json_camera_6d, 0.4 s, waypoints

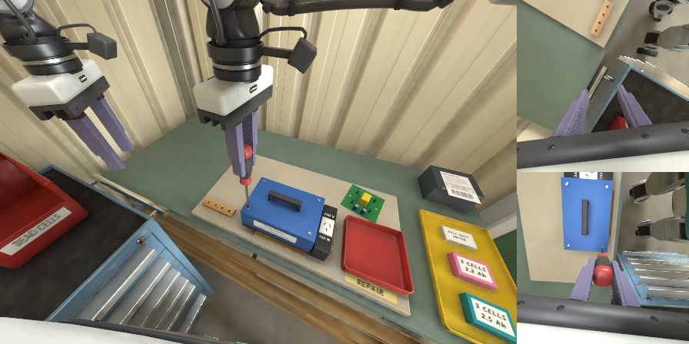R -28 -16 351, 0 70 71, -50 62 -61, 29. L -301 -38 378, 1 70 71, 21 70 -69, 54. Base. Head 8 45. Camera 498, 0 -71 -71
{"right": {"position": [-0.028, -0.016, 0.351], "rotation": [0.867, 0.356, -0.350, -0.499, 0.616, -0.609], "gripper": 0.029}, "left": {"position": [-0.301, -0.038, 0.378], "rotation": [0.977, -0.154, 0.144, 0.211, 0.695, -0.687], "gripper": 0.054}, "base": [0.000, 0.000, 0.000], "head": [0.138, 0.787]}

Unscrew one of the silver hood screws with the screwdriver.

{"right": {"position": [-0.027, -0.014, 0.355], "rotation": [0.904, -0.304, 0.300, 0.427, 0.639, -0.639], "gripper": 0.000}, "left": {"position": [-0.301, -0.039, 0.379], "rotation": [0.977, -0.154, 0.144, 0.211, 0.695, -0.688], "gripper": 0.054}, "base": [0.000, 0.000, 0.000], "head": [0.139, 0.787]}
